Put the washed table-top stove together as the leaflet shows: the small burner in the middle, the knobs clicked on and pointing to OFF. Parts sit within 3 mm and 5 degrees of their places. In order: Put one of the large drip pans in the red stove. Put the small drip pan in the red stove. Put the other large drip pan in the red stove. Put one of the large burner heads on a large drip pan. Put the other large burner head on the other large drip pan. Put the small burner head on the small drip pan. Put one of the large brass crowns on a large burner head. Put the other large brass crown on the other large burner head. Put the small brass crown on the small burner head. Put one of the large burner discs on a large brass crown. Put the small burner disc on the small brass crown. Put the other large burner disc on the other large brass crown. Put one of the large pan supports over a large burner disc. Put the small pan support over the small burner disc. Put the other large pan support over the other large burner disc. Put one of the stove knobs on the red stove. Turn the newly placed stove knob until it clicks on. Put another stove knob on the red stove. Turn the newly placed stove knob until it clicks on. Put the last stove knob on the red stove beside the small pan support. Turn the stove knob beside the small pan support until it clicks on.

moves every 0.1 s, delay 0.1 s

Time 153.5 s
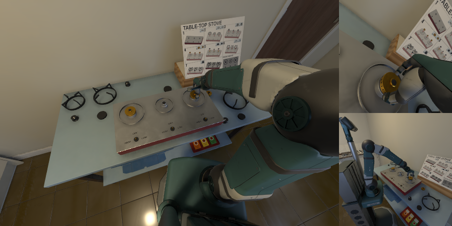C557 R536631368500600500496500600034t515513624i515580625m506545563e544528267

R500504500
hold
R500500500
hold
Rt502512499i501489499
Rt500504500i500496500
Rt500499500i500501500
Rt500497500i500503500
Rt500495500i500505500
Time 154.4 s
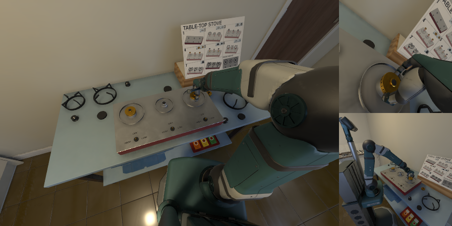C557 R536633368500600501496499600037t515512625i515582625m506545563e544528268

Rt500492500i500508500m500499505
Rt500494500i500505500m500498507
Rt500497500m500498507
R501498500m500500506
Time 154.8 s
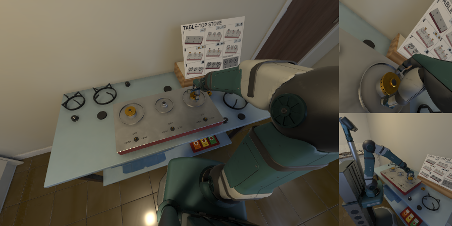C557 R536633368500600501496499600046t515505625i515589626m506543569e544528268

R502488502500501500500m500501504
R506478505500502500500t500504500i500496500m500501503
R519479516500505500500
R534487527499508500500i500496500
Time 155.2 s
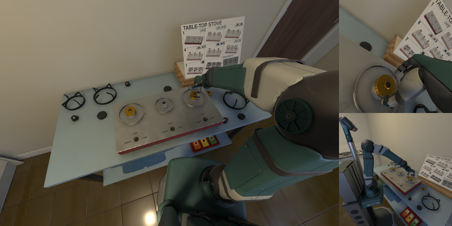C557 R538627370500600501498499600044t515506625i515587626m506544574e544527266

R543496535499510500500t500503500i500496500
R545501536500509500500t500503500i500496500
R545508535500509499500t500503500
R544518533500508499500t500499500i500500499
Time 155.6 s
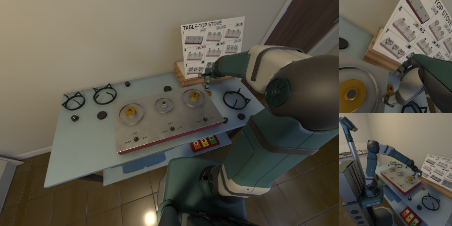C557 R554626383500600500511500599038t515510625i515582626m506544574e546529276

R536531527501506500500t500503500i500495500
R528542519501505500500t500502500i500499500
R517545511t500505500i500495500m500500499
R510542505t500501500i500502500m500500501
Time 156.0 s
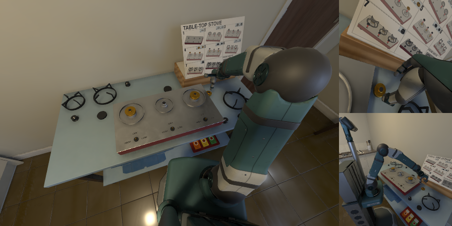C557 R567639393499600499519501598034t515512625i515579625m506544574e551535291

R504535502m500500501
R502526500
R501515499
hold
